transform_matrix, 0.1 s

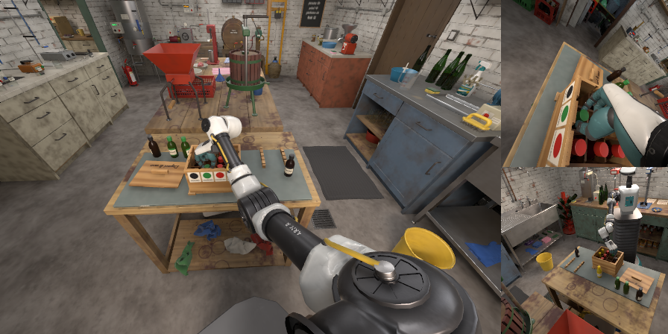R 651 -234 140, 0 0 -100, 72 70 0, 10, tips 15 29 124, 15 62 125, 7 45 63, -10 43 56, -22 42 51. Base. Head -35 40. Camera 78 -52 663, 60 -43 -67, -57 -82 2
matrix: -0.695 0.719 -0.003 0.651 0.719 0.695 -0.002 -0.234 0.001 -0.003 -1.000 0.140; gripper: 0.010; thumb: 0.015 0.029 0.124; index: 0.015 0.062 0.125; middle: 0.007 0.045 0.063; ring: -0.010 0.043 0.056; little: -0.022 0.042 0.051
base: 0.000 0.000 0.000
head: -0.603 0.706

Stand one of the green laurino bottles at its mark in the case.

matrix: -0.695 0.719 -0.002 0.651 0.719 0.695 -0.002 -0.234 0.000 -0.003 -1.000 0.141; gripper: 0.000; thumb: 0.016 0.037 0.122; index: 0.016 0.054 0.123; little: -0.021 0.042 0.051
